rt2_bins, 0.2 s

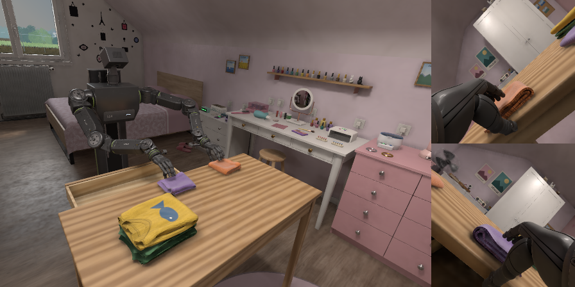R 748 -6 820, 60 0 -80, 80 0 60, 81, tips 13 -8 104, 18 85 105, 4 87 105, -11 88 102, -24 87 87. L 742 294 820, 60 0 -80, -80 0 -60, 53, tips 13 -12 106, 17 -77 107, 3 -77 106, -10 -82 102, -23 -81 89. Base. Camera 1575 -502 1387, -67 64 -37, 66 75 8

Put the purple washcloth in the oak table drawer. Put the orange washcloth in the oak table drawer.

0 129 128 123 128 128 128 0 128 128 128 128 128 128 128 128 128 128 128 128 128 128 128 129 129 124 128 128 128 26 128 130 128 128 128 128 128 128 128 128 128 128 128 128 128 128 128 128
